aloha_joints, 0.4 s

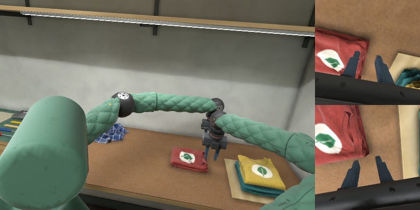R joints 114 38 -113 99 106 -75 36, 821 -149 96, 7 7 -100, 35 -94 -4, 35. L joints 104 4 -108 53 115 -89 -114, 961 -94 98, -10 0 -100, 34 -94 -3, 35. Torso joints 447. Base. Camera -99 -339 680, 82 46 -35, 51 -86 7
[1.822, 0.071, -1.877, 0.931, 2.007, -1.554, -1.985, 0.32, 1.991, 0.661, -1.965, 1.723, 1.846, -1.303, 0.624, 0.32, 0.447, 0.000, 0.000, 0.000]

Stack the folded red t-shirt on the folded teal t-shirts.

[1.817, 0.081, -1.879, 0.944, 2.003, -1.556, -1.982, 0.45, 1.977, 0.651, -1.961, 1.718, 1.847, -1.296, 0.629, 0.46, 0.446, 0.000, 0.000, -0.001]
